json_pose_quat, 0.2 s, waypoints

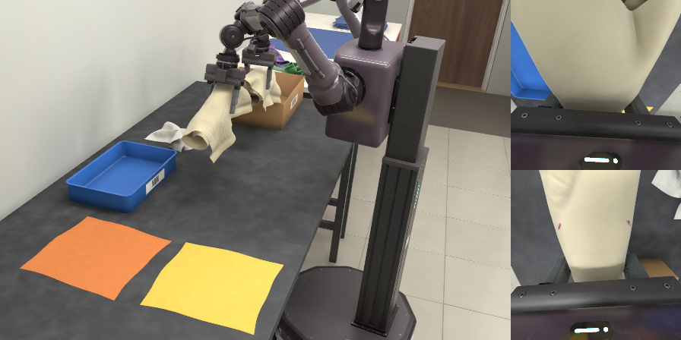R 438 -48 222, 0 0 -100, 98 21 0, 64. L 406 273 244, 0 26 -97, -99 -13 -3, 67. Base. Camera -354 1666 845, 37 -81 -45, -90 -44 6
{"right": {"position": [0.438, -0.048, 0.222], "rotation": [0.003, 0.630, 0.776, -0.001], "gripper": 0.064}, "left": {"position": [0.406, 0.273, 0.244], "rotation": [0.098, -0.747, 0.652, 0.086], "gripper": 0.067}, "base": [0.000, 0.000, 0.000]}

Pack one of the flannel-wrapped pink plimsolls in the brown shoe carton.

{"right": {"position": [0.438, -0.049, 0.222], "rotation": [0.001, 0.635, 0.772, -0.003], "gripper": 0.055}, "left": {"position": [0.405, 0.273, 0.245], "rotation": [0.095, -0.745, 0.655, 0.081], "gripper": 0.057}, "base": [0.009, -0.016, -0.008]}
